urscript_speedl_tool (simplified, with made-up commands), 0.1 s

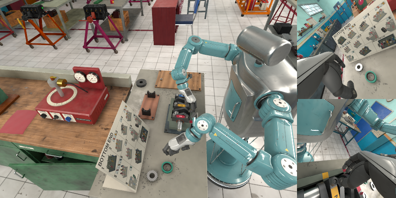R 190 786 711, 0 100 0, 44 0 -90, 27, tips 14 26 124, 24 68 125, 6 68 125. L 74 736 393, 0 100 0, 97 0 26, 31, tips 16 -15 108, 16 -79 109, 6 -44 74. Base. Camera 938, -5 70 71, 100 7 0

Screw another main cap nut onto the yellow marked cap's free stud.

right: speedl(in_tool([0.011, -0.003, -0.030, 0.00, 0.00, 0.00]), a=5)
right: rq_move(181)
right: set_thumb([0.014, 0.006, 0.004])
right: set_index([0.000, 0.000, 0.000])
right: set_middle([0.000, 0.000, 0.000])
left: speedl(in_tool([0.000, 0.000, 0.000, 0.00, 0.00, 0.00]), a=5)
left: rq_move(173)
left: set_thumb([0.000, 0.000, 0.000])
left: set_index([0.000, 0.000, 0.000])
left: set_middle([0.000, 0.000, 0.000])
set_base([0.000, 0.000, 0.00])
